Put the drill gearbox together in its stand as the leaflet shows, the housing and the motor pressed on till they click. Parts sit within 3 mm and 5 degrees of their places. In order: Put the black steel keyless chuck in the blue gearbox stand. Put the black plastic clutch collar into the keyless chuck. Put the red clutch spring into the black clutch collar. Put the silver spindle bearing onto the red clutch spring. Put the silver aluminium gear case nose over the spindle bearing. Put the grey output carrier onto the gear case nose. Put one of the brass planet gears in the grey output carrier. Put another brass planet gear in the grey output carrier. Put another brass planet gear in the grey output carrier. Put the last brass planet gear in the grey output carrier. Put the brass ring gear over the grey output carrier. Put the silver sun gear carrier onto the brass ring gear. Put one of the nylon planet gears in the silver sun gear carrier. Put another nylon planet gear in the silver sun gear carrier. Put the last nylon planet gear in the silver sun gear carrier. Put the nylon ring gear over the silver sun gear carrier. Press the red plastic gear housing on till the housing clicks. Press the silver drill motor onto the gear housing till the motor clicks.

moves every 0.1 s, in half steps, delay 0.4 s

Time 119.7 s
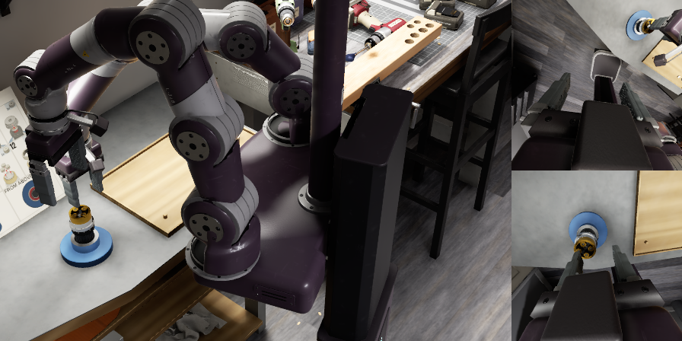C539 R401792581500600500565500576057e451683580 L409733517501600500536500593094e465642495

R570528585
R570530585
R568530586
R567530585
R569532584
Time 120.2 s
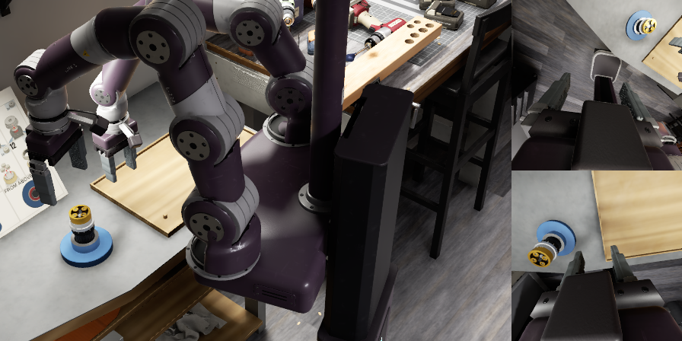C539 R419795603500600499565501576051e458680594 L409733518501600500536500593094e465642495

R569532584
R567532585
R567532585
R567532585
R567532585
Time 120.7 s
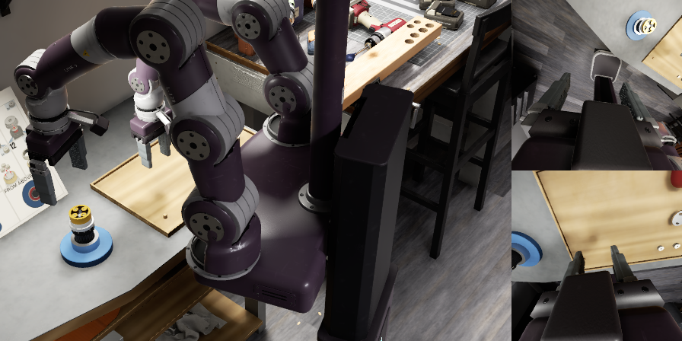C539 R436804625500600499565501576051e464684610 L409733518501600500536500593094e465642495

R569532584
R562532576
R552530565
R539524549
R527516533
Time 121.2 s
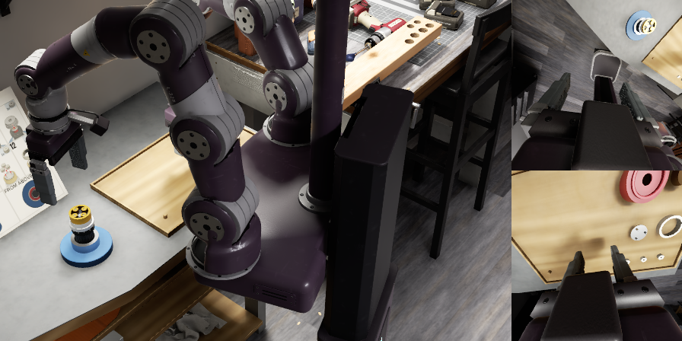C539 R453812647500600499565501576051e474692627 L409733518501600500536500593094e465642495

R516508517
hold
hold
hold
hold
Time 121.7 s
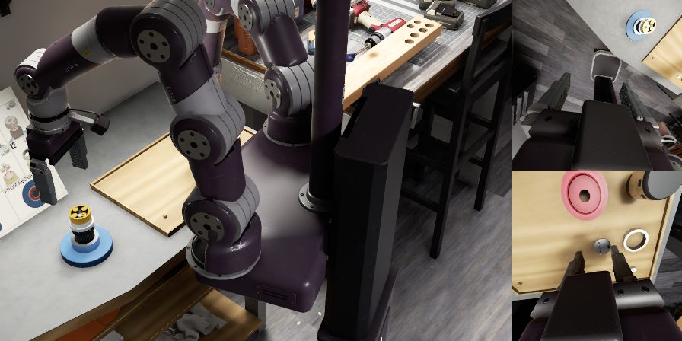C539 R464819661500600499565500576051e480698635 L409733518501600500536500593094e465642495

hold
R499498498
hold
R501498497
hold
hold
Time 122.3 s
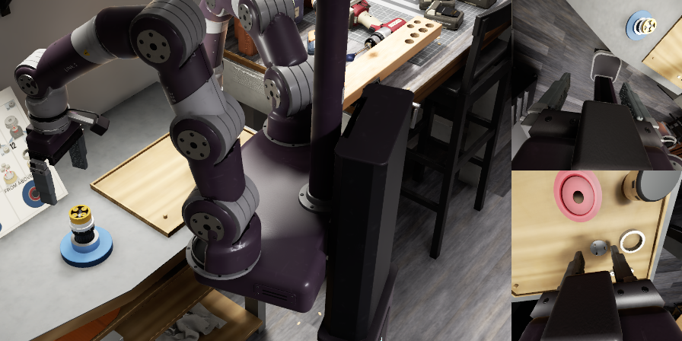C539 R465819661500600500565500576051e480698635 L409733518501600500536500593094e465642495

R501498497
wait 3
R503502501
R506508503
R506518503
R503526501
R502522499
R502514499
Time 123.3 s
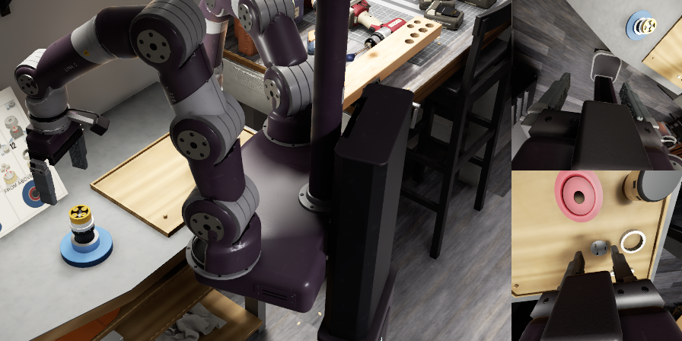C539 R465820661500600500565500576051e480699635 L409733518501600500536500593094e465642495

R502506499502500499500
hold
hold
hold
R501498497500500500460
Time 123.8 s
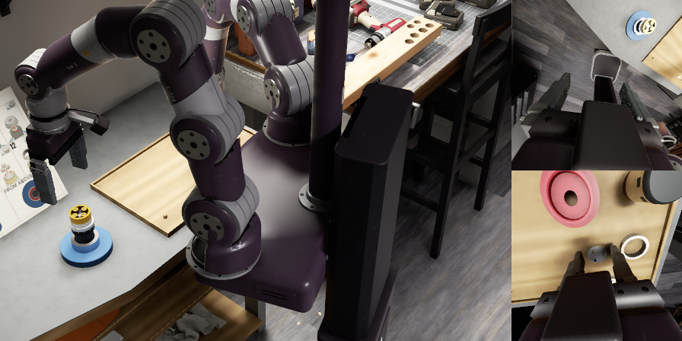C539 R465825662501600500565500576051e479704636 L409733518501600500536500593094e465642495

R501498497500500500460
R501498497500500500460
R502498499500500500490
R502498499500500500490
R501498497500500500490
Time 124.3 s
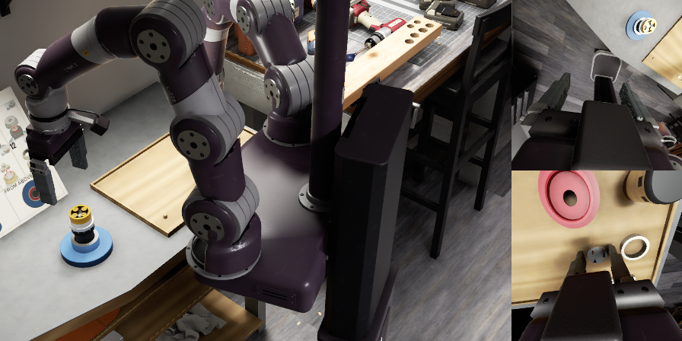C539 R465825662501600500565499576035e479704636 L409733518501600500536500593094e465642495

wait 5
R498488496
R495476491
R483462475
R469454453
R451454433
R439458419
R436462412
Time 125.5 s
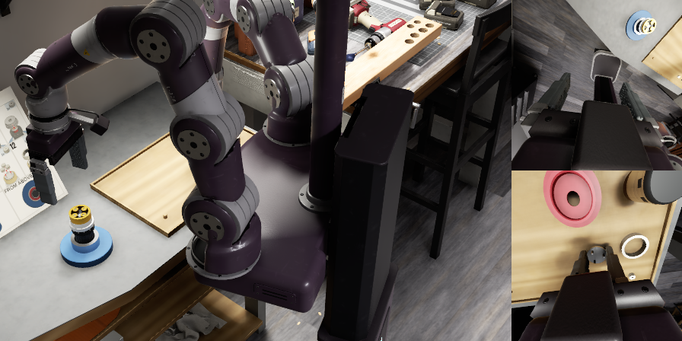C539 R464822661501600500565499576034e478700634 L409733518501600500536500593094e465642495

R435464410
R432464409
R432464409
R433464411
R433464411
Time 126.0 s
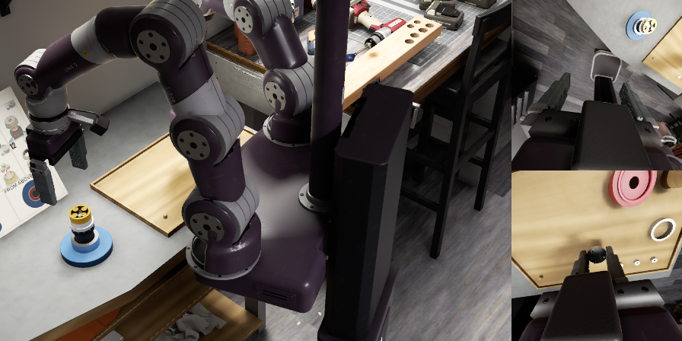C539 R450812642501600501565498576034e468689619 L409733518501600500536500593094e465642495

R432466409
R432464409
R432464409
R432464409
R433466411
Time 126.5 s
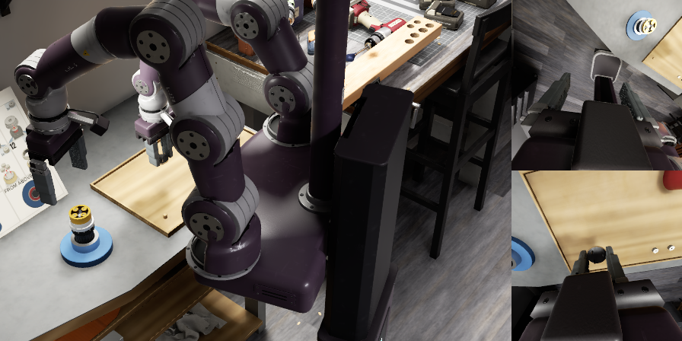C539 R432803619501600501565498576034e460683602 L409733518501600500536500593094e465642495

R431466412
R430468410
R431474412
R438484420
R449494432
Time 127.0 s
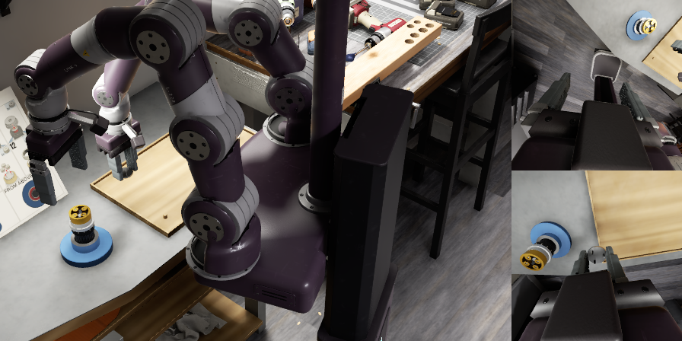C539 R413794596501600501565499576034e454681586 L409733518500600500536500593094e465642495

R466502452
R479506473
R491504487
hold
hold
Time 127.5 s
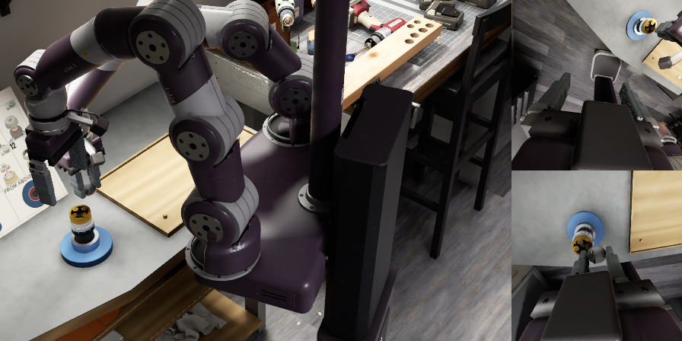C539 R397790576501600501565499576034e448686575 L409733517500600500536500593094e465642495

hold
hold
hold
R502498504
hold
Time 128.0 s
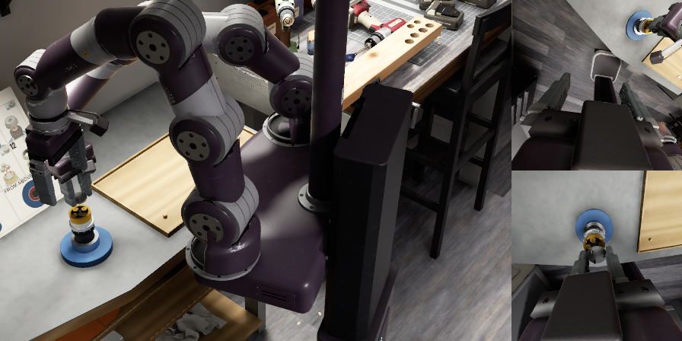C539 R395790573501600500565499576034e447687574 L409733518501600500536500593094e465642495

R504498503
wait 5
R500504496
R496512493
R496522493
R497528495
R501526497
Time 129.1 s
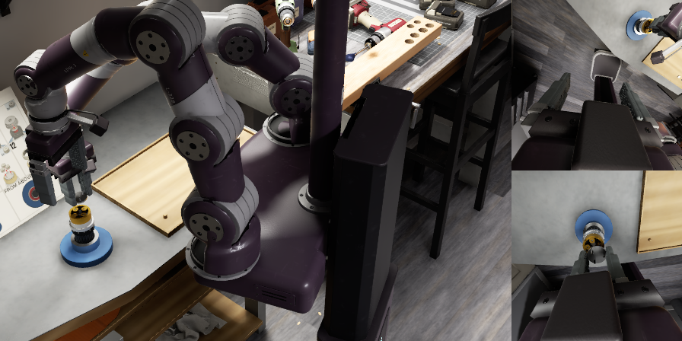C539 R395791574501600500565499576034e447687574 L409733518501600500536500593094e465642495

R502516499
R503510501
R503506501
R503504501
hold
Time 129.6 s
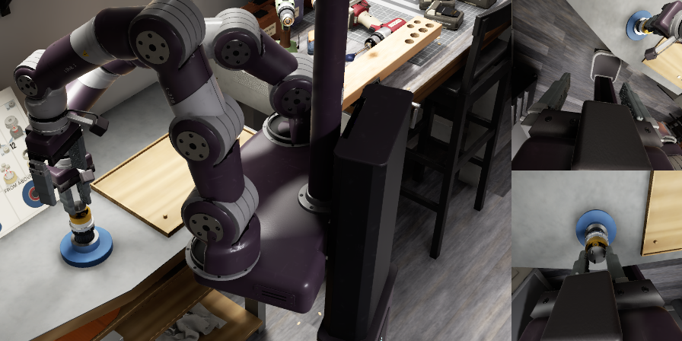C539 R394797572501600500565499576034e445692574 L409733518501600500536500593094e465642495

hold
hold
hold
R503502501
hold
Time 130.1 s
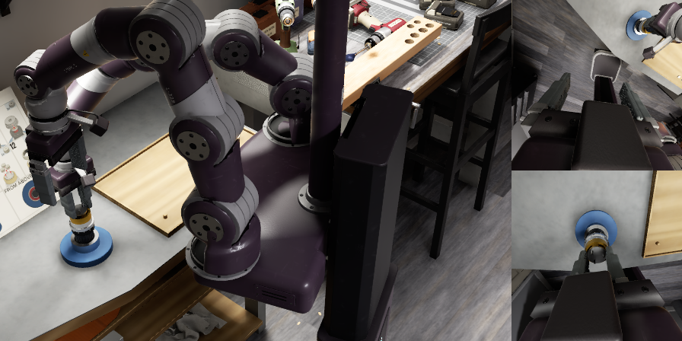C539 R394799572501600500565499576034e445693574 L409733518501600500536500593094e465642495

R503502501
hold
R502500499
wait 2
R503498501501500502510
hold
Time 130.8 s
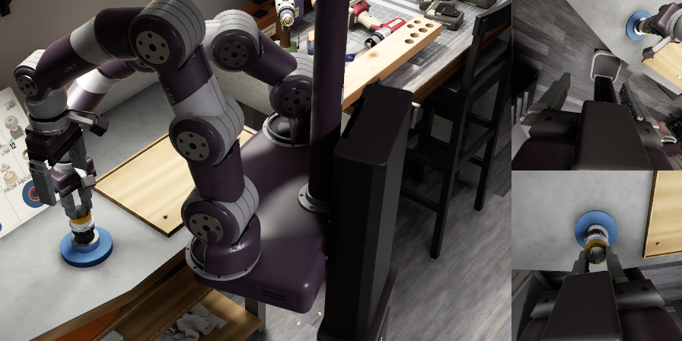C539 R394799572501600500565499576034e444694574 L409733518501600500536500593094e465642495

R503498501
hold
hold
R503488501
R505478502
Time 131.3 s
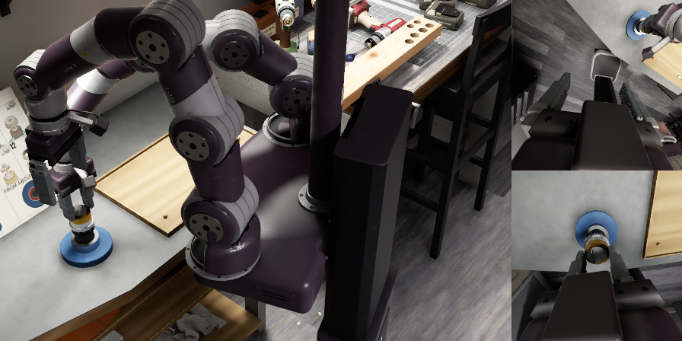C539 R394800572500600501565499576044e445693573 L409733518501600500536500593094e465642495

R514462509
R525454521
R542458537
R560472550499500498486
R573490561
R581508568
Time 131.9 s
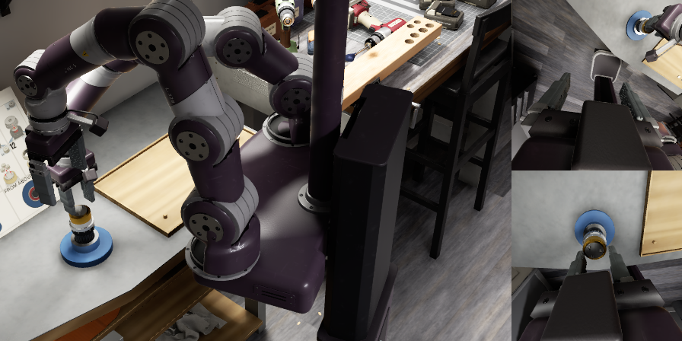C539 R397793574500600501565500576044e448687575 L409733517501600500536500593094e465642495

R585520571
R584526569
R582532570e528504544 Le499500498
R581534568
R581536568
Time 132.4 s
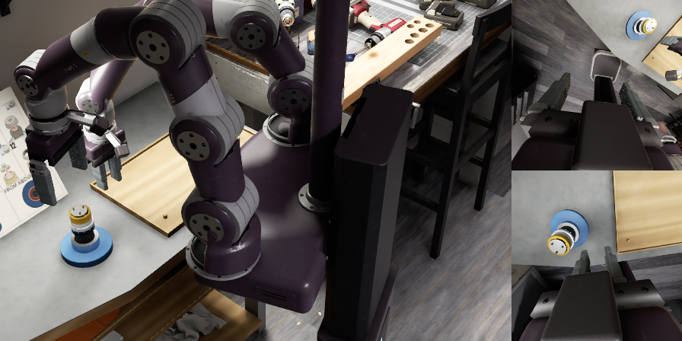C539 R415792590500600500565500576030e456678584 L409733518501600500536500593094e465642495

R581536568
R581538568
R580538566
R582538566
R580536566
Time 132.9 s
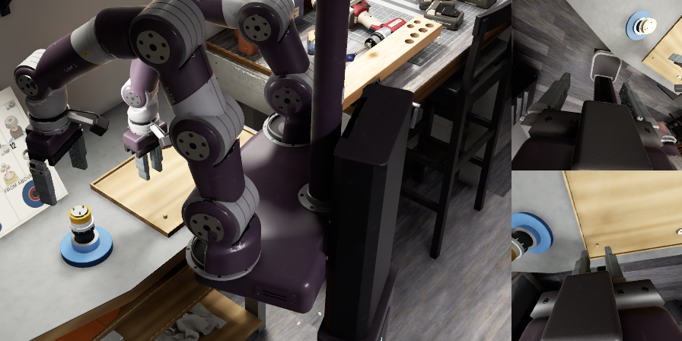C539 R435801608500600499565500576030e463680597 L409733518501600500536500593094e465642495

R580536566
R580538566
R580538566
R576538564
R566534558
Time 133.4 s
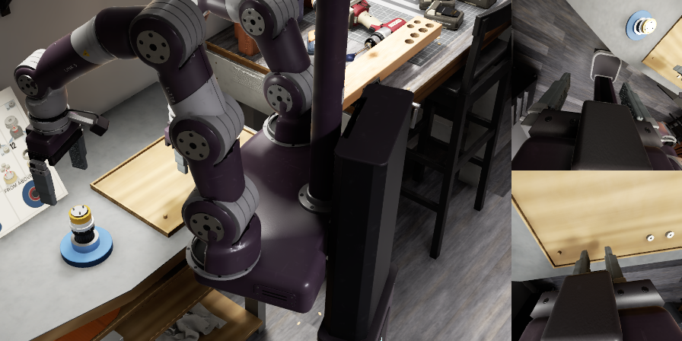C539 R456811625500600499565500576030e470686613 L409733518501600500536500593094e465642495

R554528546
R537520532
R522512520
R510504511
hold
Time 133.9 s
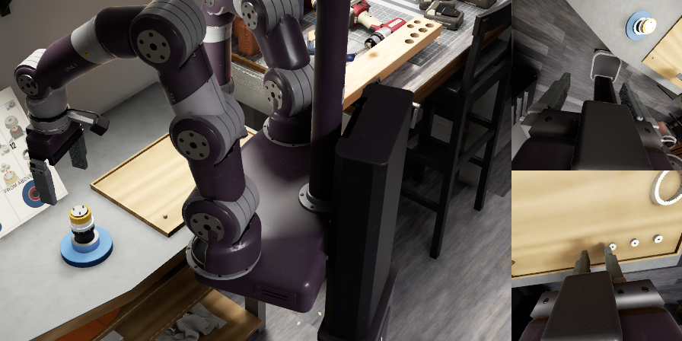C539 R474821640501600499565500576030e481694629 L409733518501600500536500593094e465642495

hold
R502498499
hold
hold
hold
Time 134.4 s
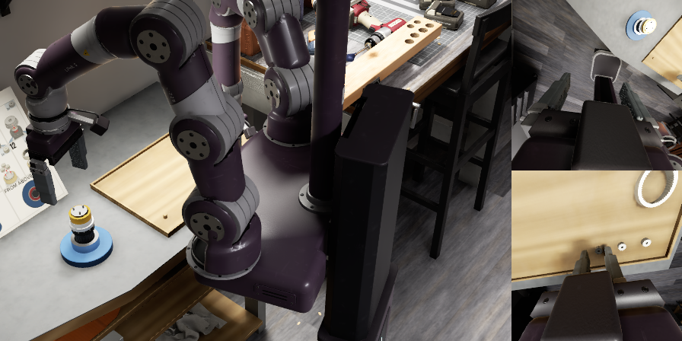C539 R477822643501600500565499576030e483696631 L409733518501600500536500593094e465642495

hold
R501498497
R500498496
hold
hold
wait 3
